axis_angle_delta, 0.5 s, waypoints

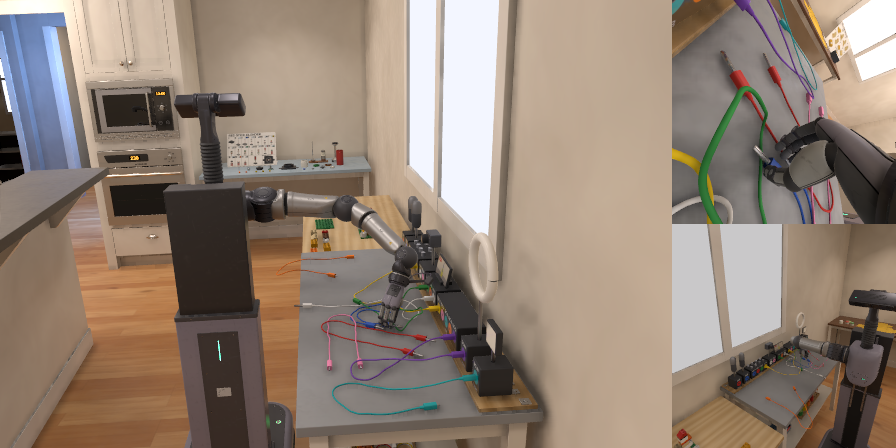R -265 -544 820, 10 12 -99, -87 49 -3, 20, tips 13 22 104, 17 57 105, 3 54 105, -10 57 102. Base. Camera -1713 -326 1582, 96 -4 -29, -6 -100 -4

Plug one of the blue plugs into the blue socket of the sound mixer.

position: 0.3 -0.2 -0.9; rotation: 0.41 -0.91 -0.05 0.3; gripper: 2.2; thumb: 0.0 0.0 0.0; index: 0.0 0.0 0.0; middle: 0.0 0.2 0.0; ring: 0.0 0.0 0.0
base: 0.0 0.0 0.0
